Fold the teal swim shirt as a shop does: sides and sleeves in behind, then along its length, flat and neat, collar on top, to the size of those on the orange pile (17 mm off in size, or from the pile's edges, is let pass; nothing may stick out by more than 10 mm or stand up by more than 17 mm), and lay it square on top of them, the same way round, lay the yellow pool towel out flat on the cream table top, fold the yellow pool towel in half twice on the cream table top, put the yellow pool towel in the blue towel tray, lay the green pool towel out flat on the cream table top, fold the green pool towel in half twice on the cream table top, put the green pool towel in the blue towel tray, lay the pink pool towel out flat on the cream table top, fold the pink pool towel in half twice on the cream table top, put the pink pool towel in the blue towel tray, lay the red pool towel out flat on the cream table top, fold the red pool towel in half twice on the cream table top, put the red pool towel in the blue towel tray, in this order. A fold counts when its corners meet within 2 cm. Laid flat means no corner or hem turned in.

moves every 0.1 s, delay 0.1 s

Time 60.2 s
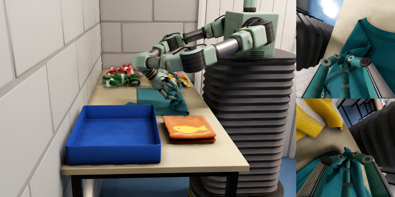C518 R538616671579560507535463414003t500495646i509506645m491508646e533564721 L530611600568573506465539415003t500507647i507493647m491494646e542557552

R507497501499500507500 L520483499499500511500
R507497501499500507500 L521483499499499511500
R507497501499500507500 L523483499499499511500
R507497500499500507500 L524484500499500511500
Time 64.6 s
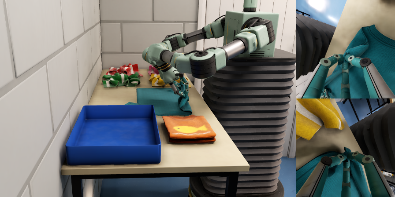C518 R542616671570571506540467415003t500495646i509506645m491508646e535565728 L539608599555584505459532414003t500506646i507493647m491493646e550559540

R497500500501500495500 L484512499500500493500
R497501499501500495500 L485513500500500494500
R496501499500500495500 L485512499501500494500
R496501499500500494500 L486511499501500494500
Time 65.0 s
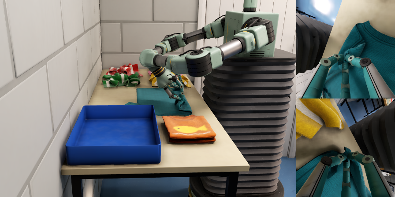C518 R540616670574567506538466414003t500495646i509506645m491508646e534565726 L534612599561579505462535414003t500506646i507493647m491493646e547558545

R496501499501500494500 L486509499501500495500
R496500499501500495500 L487508500500500495500
R497500499501500496500 L487506500500500496500
R497500500500500496500 L488505500500500497500
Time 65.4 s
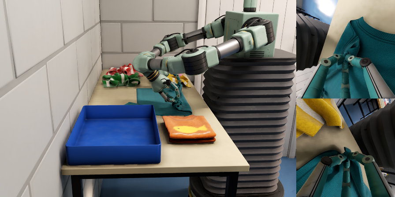C518 R539617670578562507536464414003t500495646i509506645m491508646e533564722 L529615599566575506464538415003t500506646i507493647m491493646e544558550

R498500500500500496500 L488503500500500497500
R498500500500500496500 L489503500
R498500500 L490502500500500498500
R498500500500500497500 L492502500500500498500
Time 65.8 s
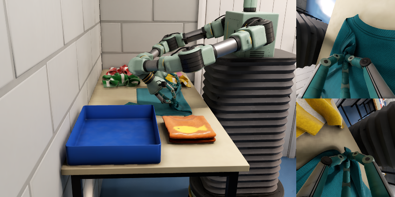C518 R538617670581558507534462414003t500495646i509506645m491508646e532563720 L525617598569572506466540415003t500506646i507493647m491493646e541557555

L493501500
R499499499500500498500 L495500500500500499500
L497499500
hold
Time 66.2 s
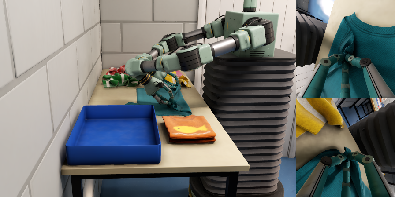C518 R537617670582556507533461414003t500495646i509506645m491508646e532563718 L522617598570571506467540415003t500506646i507493647m491493646e539556559

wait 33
Lt500467474
Rt500524481i471482474m531479471 L501499500t500474480i468521468m531519472
R501499501t500502494i490493491m511491490 Lt500496493i489509488m511508490
Rt500480500i511506501m488504500 Lt500518500i513496498m489495500
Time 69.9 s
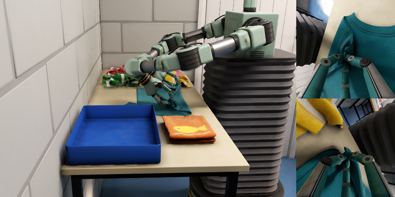C518 R537617670583556507533461414003t500495646i510506645m491508646e532563717 L522618598570571506467540415003t500507646i508493647m491493646e539556560

Rt500476501i517510502m482508501 L501498500t500524501i519491500m482491501
Rt500474502i520513503m480511502 Lt500525502i522489501m480488503
Rt500487501i512507502m487507502 Lt500513501i513492502m487492502
Rt500497500i504503500m496503500 Lt500503500i505497501m496497501
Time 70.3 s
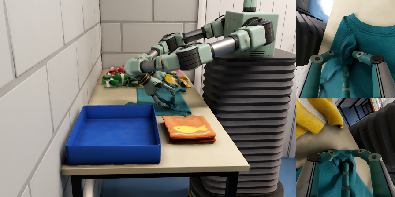C518 R537617670583556507533461414043t500469646i525514646m475514646e532563718 L522617598570571506467540415043t500531647i525486646m475486646e539556560

Rt500501500 Lt500499500
R501498500t500507498i491495497m509495497 Lt500493498i492505497m509505497
Rt500513495i483490493m517490493 L501498501t500487496i483510493m517510493
R500497500t500517494i479488491m521488491 L500498500t500486495i482511492m518511492
R500497500t500496502i506503503m494503503 L499497500t500492498i491505497m509506497
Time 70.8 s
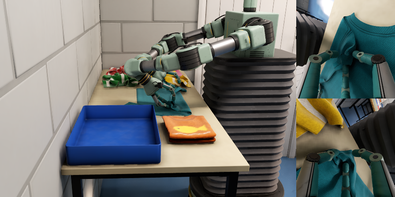C518 R536617670583556507533461414033t500474645i520512644m480512644e531563717 L522617598570571506467540415034t500526645i521488644m480488644e539556560

R499497501 L499497500t500499501i499500502m501500502
R499497501 L499497500t500503503i504497504m496497504
R499497501i507504502 L499497500t500512503i514492505m485491505
R499497500 L498497500t500510503
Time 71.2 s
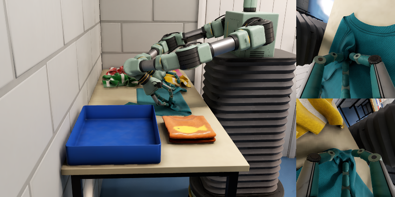C518 R536616670583556507533461414040t500471646i524514646m476514646e531562717 L521617598570571506467540415018t500520644i513492643m487493643e539555561

R499497500
L499497500t500503501i505497501
R500497501 L499497500
R500497501
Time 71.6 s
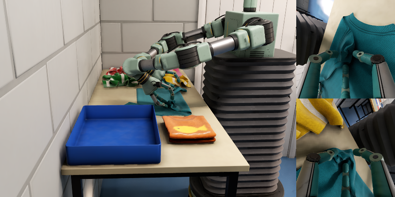C518 R535616670583556507533461414044t500470647i526515647m474515647e531561717 L520617598570571506467540415043t500530647i525485646m475485646e538555561

L499498501
R500498501
L500498500
L501498500
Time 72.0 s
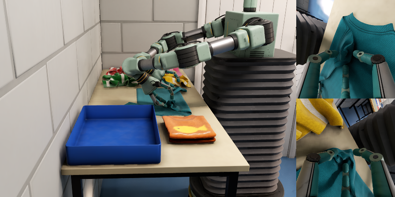C518 R535615670583556507533461414044t500470647i526515647m474515647e531561717 L519616598570571506467540415045t500530647i526485646m474485646e538554562

hold
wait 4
L503498501
hold
hold
